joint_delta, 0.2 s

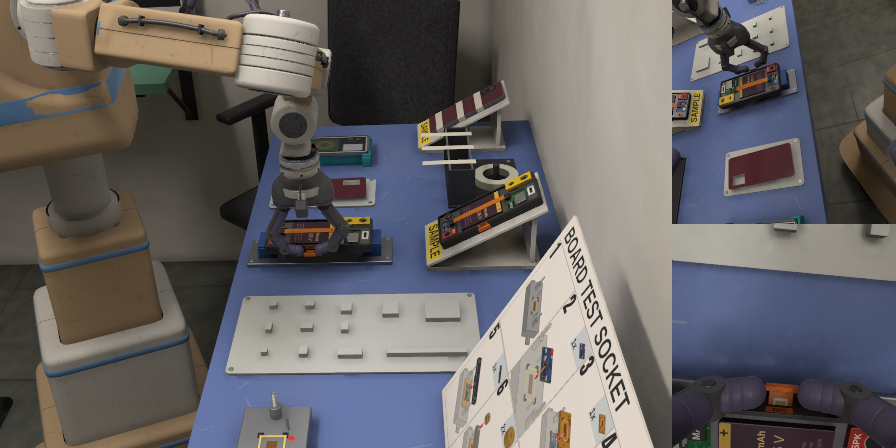R joints 88 45 -116 115 -66 -13 -1, 313 -308 34, 0 -3 -100, -93 36 -1, 17, tips 0 -18 130, 0 15 130. L joints 73 39 -47 126 -76 18 144, 297 66 301, -10 -74 -67, -83 43 -35, 126, tips 0 75 146, 0 -74 147. Torso joints 584. Base. Camera -22 -1456 800, 27 81 -51, 93 -35 -6

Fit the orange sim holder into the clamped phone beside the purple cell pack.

R500500500500500500500505t500498500i500503500 B500500500
